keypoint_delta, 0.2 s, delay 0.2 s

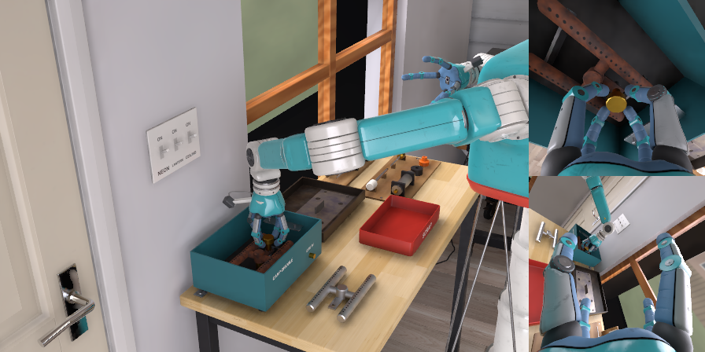R 386 475 1515, -88 7 -46, -47 -9 88, 126, tips 0 -73 123, 72 0 123, 0 72 123, -72 0 123. L -18 751 1259, 0 100 0, -81 0 59, 34, tips 0 24 123, 24 0 123, 0 -24 123, -24 0 123. Base. Camera 824, -2 42 91, 100 4 0

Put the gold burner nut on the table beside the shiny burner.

R500500500 L499500500545501521459501477t500500500i500500500m500500500r500500500 B500500500
